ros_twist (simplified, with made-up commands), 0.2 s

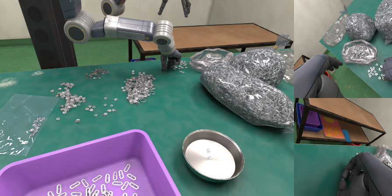R 423 -37 -4, 0 1 -100, 38 93 0, 0, tips 18 36 106, 19 56 107, 6 43 72, -10 40 64, -21 39 58. L 427 90 213, 0 0 -100, -100 0 0, 96, tips 15 12 123, 21 -106 124, 4 -106 125, -13 -107 122, -28 -104 102. Camera 410 -833 438, -7 79 -61, 99 12 4

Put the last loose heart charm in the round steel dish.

right_twist: {linear: {x: 0.000, y: 0.000, z: 0.036}, angular: {x: 0.00, y: 0.00, z: 0.00}}
right_gripper: {position: 0.000}
right_thumb: {thumb_x: 0.000, thumb_y: 0.000, thumb_z: 0.000}
right_index: {index_x: 0.003, index_y: -0.005, index_z: 0.000}
right_middle: {middle_x: 0.000, middle_y: 0.000, middle_z: -0.007}
right_ring: {ring_x: 0.000, ring_y: 0.000, ring_z: -0.009}
right_little: {little_x: 0.000, little_y: 0.000, little_z: -0.006}
left_twist: {linear: {x: 0.000, y: 0.000, z: 0.000}, angular: {x: 0.00, y: 0.00, z: 0.00}}
left_gripper: {position: 0.096}
left_thumb: {thumb_x: 0.000, thumb_y: 0.000, thumb_z: 0.000}
left_index: {index_x: 0.000, index_y: 0.000, index_z: 0.000}
left_middle: {middle_x: 0.000, middle_y: 0.000, middle_z: 0.000}
left_ring: {ring_x: 0.000, ring_y: 0.000, ring_z: 0.000}
left_little: {little_x: 0.000, little_y: 0.000, little_z: 0.000}
